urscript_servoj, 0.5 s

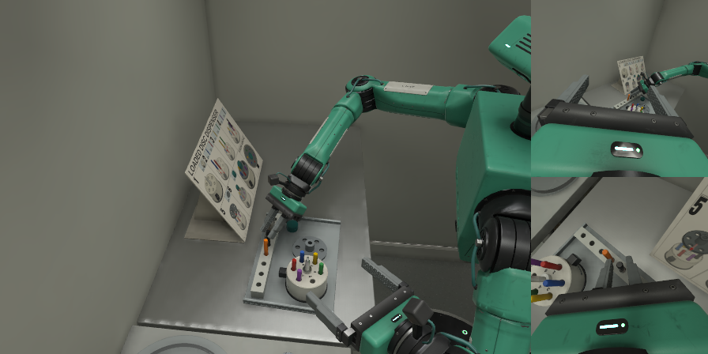R joints 78 26 -97 102 -126 40 33, 607 62 891, 38 57 -73, 84 -55 0, 25. L joints 0 36 66 137 -72 83 -15, 358 428 1217, 80 -59 -7, -60 -80 -3, 110. Torso joints 635. Base. Camera 330 859 1777, 26 -73 -63, -95 -31 -2
servoj([1.3542, 0.4596, -1.7013, 1.7793, -2.2000, 0.7049, 0.5691]) # right
rq_move(198) # right
servoj([-0.0069, 0.6309, 1.1551, 2.3824, -1.2511, 1.4557, -0.2696]) # left
rq_move(0) # left
set_torso([0.635])
set_base([0.000, 0.000, 0.0000])

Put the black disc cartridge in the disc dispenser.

servoj([1.3543, 0.4600, -1.7013, 1.7813, -2.1999, 0.7070, 0.5701]) # right
rq_move(235) # right
set_base([0.000, 0.000, 0.0003])
